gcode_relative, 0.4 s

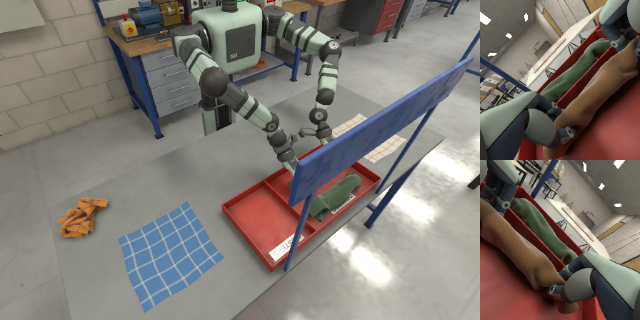R 622 -75 35, 12 10 -99, 99 1 12, 2, tips 11 27 105, 15 41 105, 3 41 106, -11 39 103. L 618 82 34, 12 -11 -99, -99 -1 -12, 8, tips 14 -22 105, 19 -46 106, 5 -38 105, -11 -38 102. Base. Camera 980 -589 770, -57 39 -72, 57 82 -1

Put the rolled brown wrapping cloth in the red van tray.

T1 G91 G1 X-4.4 Y0.2 Z-5.4 A0.2 B1.9 C0.0 S0.2
T2 G91 G1 X-3.4 Y-0.2 Z-1.1 A-0.2 B1.7 C0.1 S0.0
